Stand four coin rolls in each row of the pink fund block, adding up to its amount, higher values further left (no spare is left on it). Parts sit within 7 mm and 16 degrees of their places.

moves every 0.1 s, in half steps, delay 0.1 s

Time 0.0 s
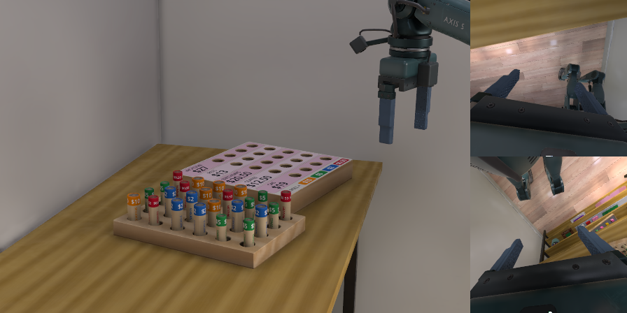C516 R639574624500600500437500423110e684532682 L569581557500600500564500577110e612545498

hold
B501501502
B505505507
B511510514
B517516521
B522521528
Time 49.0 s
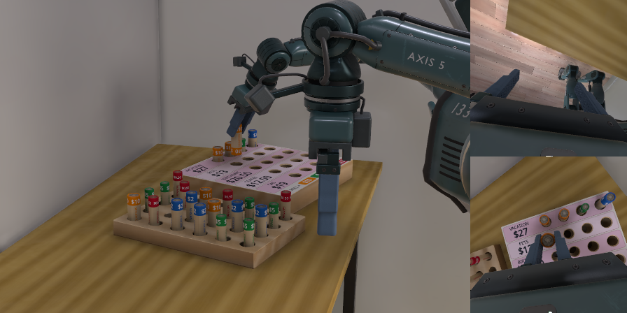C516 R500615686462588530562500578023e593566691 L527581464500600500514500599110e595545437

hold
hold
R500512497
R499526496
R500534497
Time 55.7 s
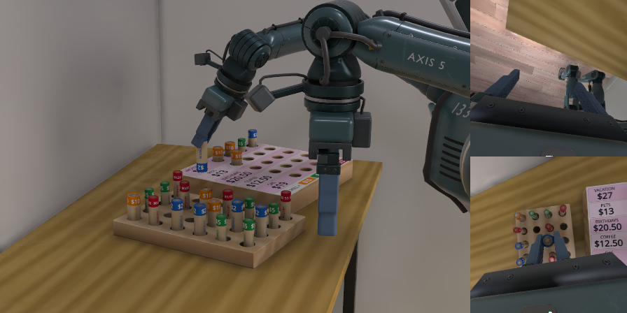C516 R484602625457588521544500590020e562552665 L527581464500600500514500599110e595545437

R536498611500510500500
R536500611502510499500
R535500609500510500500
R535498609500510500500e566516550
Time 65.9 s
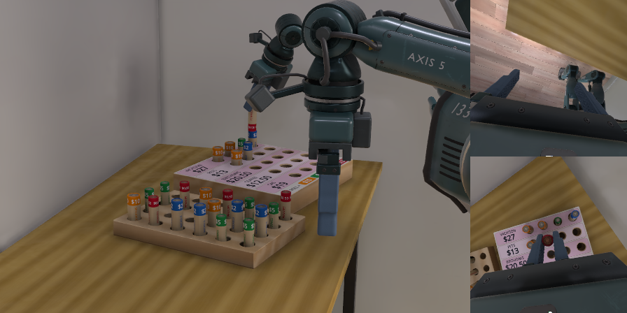C516 R511604703462588529561501579018e606569695 L527581464500600500514500599110e595545437

R508550511
R502536503
R500518500
hold
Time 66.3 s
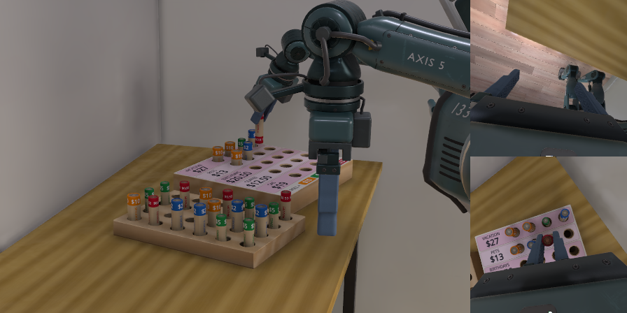C516 R514614707463588530562500578018e609573696 L527581464500600500514500599110e595545437

hold
hold
R502514499
R502528499
R502536499
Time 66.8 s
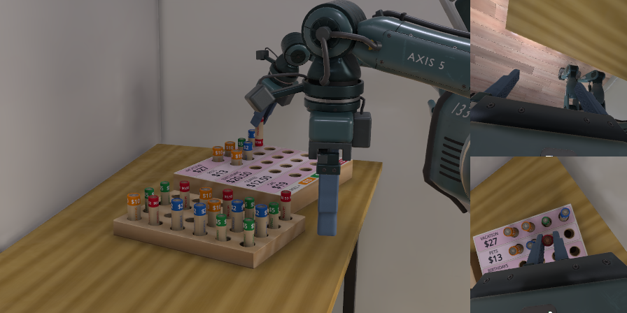C516 R515616707463588530562500578018e609574696 L527581464500600500514500599110e595545437

R499534498
R500542500
R500548500
R502542499
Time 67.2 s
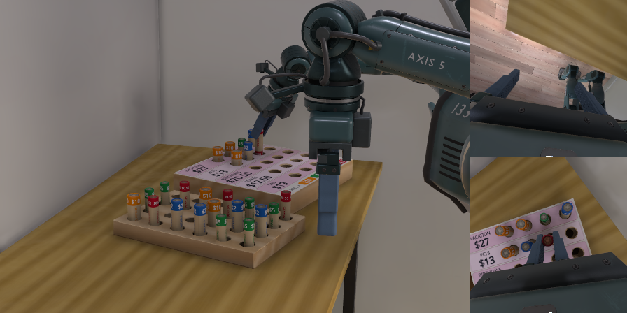C516 R514625707463588530562500578018e609576696 L527581464500600500514500599110e595545437

R502526499
R500510500
hold
R500500500
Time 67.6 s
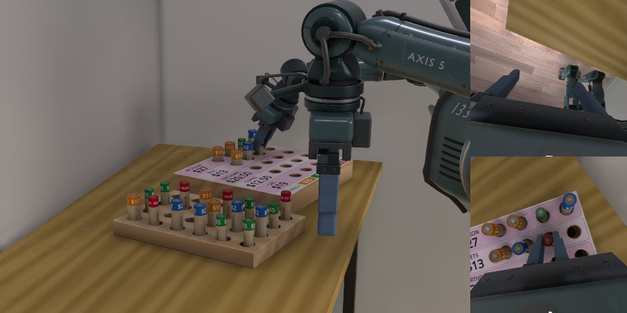C516 R514630707463588530562500578018e609576696 L527581464500600500514500599110e595545437

hold
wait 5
R501502502500500500512
hold
hold
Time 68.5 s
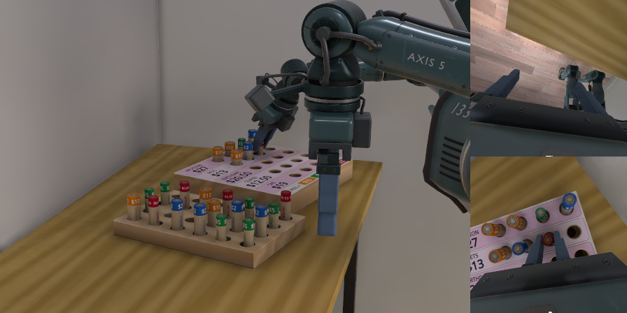C516 R515630707462588530562500578030e610576696 L527581464500600500514500599110e595545437

hold
R500488500
R500468500
R495444494
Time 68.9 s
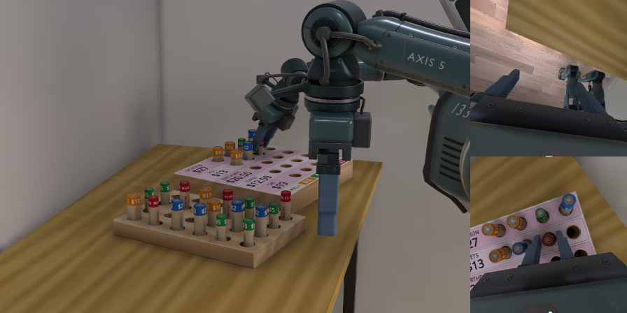C516 R515628707463588530562500578030e610576696 L527581464500600500514500599110e595545437

R491428484500498500500e490480497
R480426460500496500500e478468494
R467440430500494500500
R455464408499492498500
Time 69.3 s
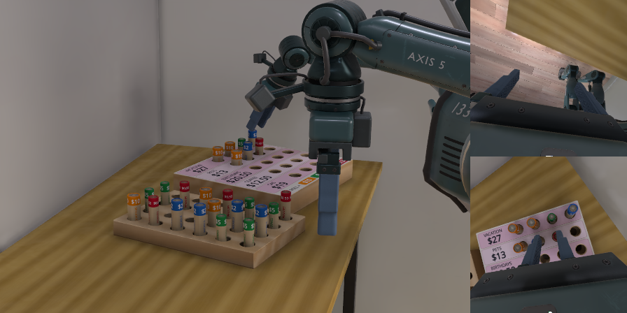C516 R511613699462588529560500580030e605571695 L527581464500600500514500599110e595545437

R450484397500490500500
R450498397500490500500
R449500396500490500500e434468472
R450500395498490501500
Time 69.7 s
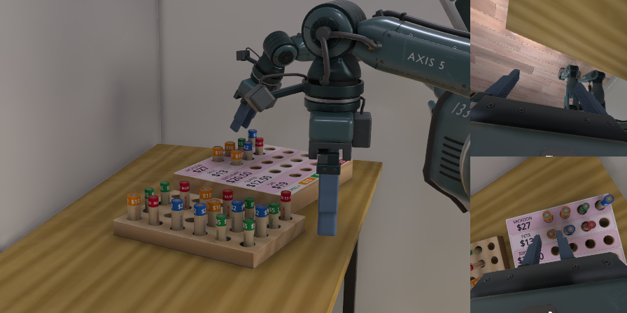C516 R500611678460588527555499584030e592564690 L527581464500600500514500599110e595545437

R450500395498490501500
R450500395499490498500
R449500396500490500500
R449500396498490501500e429480446
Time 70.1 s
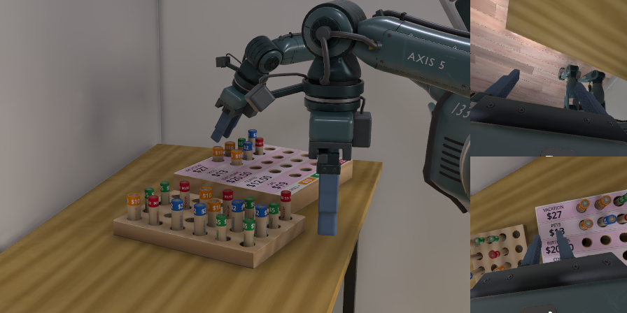C516 R489611656458588524549499587030e576560681 L527581464500600500514500599110e595545437

R450500395498490501500e432482441
R451504396500490500500e433486435
R451510396500488500500
R454516407498490501500
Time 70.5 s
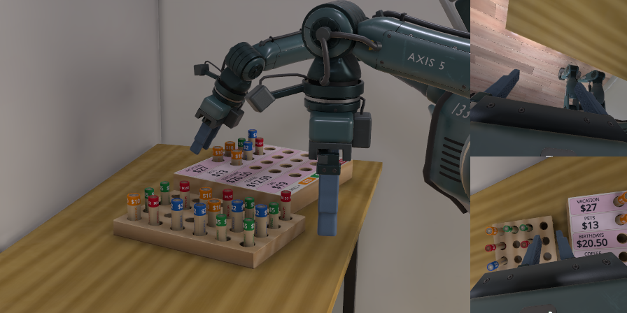C516 R479611634457588520542500591030e562557668 L527581464500600500514500599110e595545437

R464530427498492501500
R477536453
R489534478
R498524497
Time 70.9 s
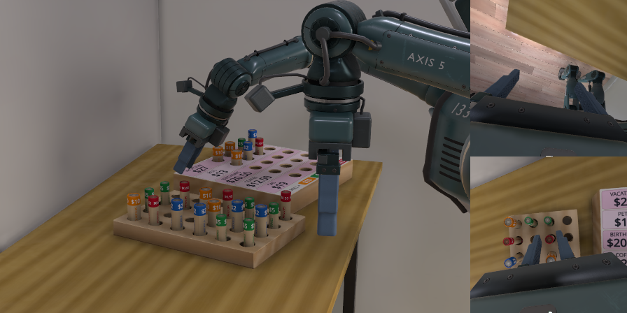C516 R473617623456588518539500592030e555560660 L527581464500600500514500599110e595545437

R500512500
hold
R500500500
hold
R500510500
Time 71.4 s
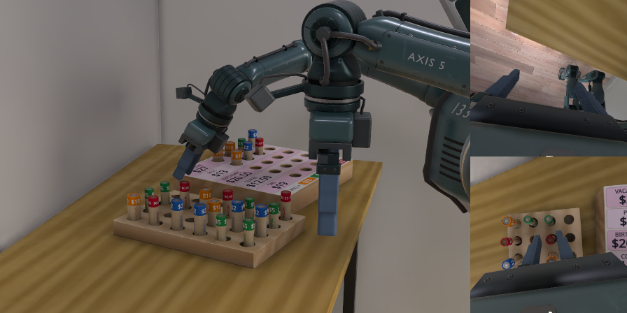C516 R473620623456588518539500592030e554561660 L527581464500600500514500599110e595545437

R502526499
R503538498
R502542499e495510496
R502536499
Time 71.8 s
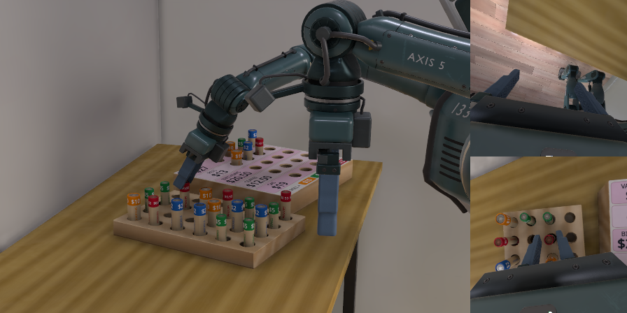C516 R474626622456588518539500592030e554564660 L527581464500600500514500599110e595545437

R500522500
R500510500
hold
hold
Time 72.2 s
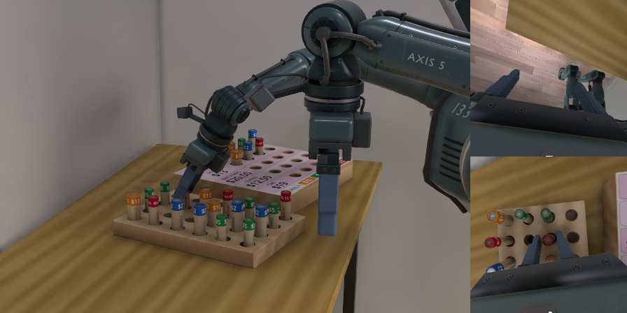C516 R474630622456588518539500592030e553565660 L527581464500600500514500599110e595545437

R500500500500500500470
hold
hold
hold
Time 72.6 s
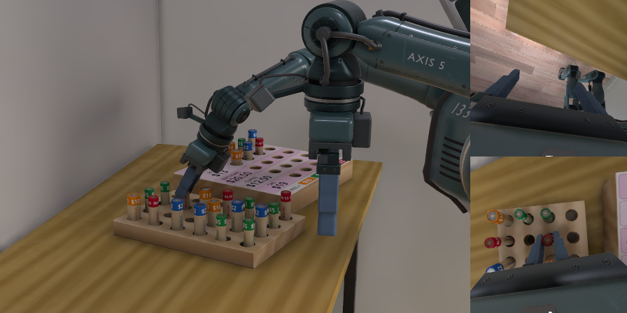C516 R474630622456588518539500592018e553565660 L527581464500600500514500599110e595545437

R500496500
R500478500
R500456500
R500432503
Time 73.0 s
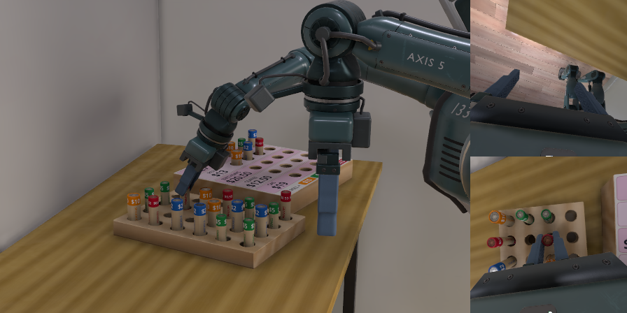C516 R474625622456588518539501592018e554563660 L527581464500600500514500599110e595545437

R506420511
R517418535500502500500
R530428560502506499500e543468540
R540444583500508500500e555474553
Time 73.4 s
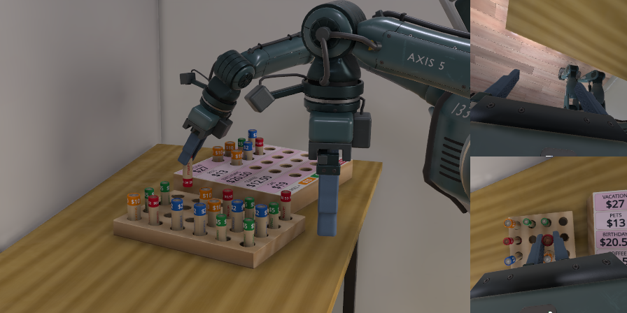C516 R477609629456588519540500592018e560557665 L527581464500600500514500599110e595545437

R544462592500508500500
R548478599500508500500
R549486601502508499500
R549492601502508499500
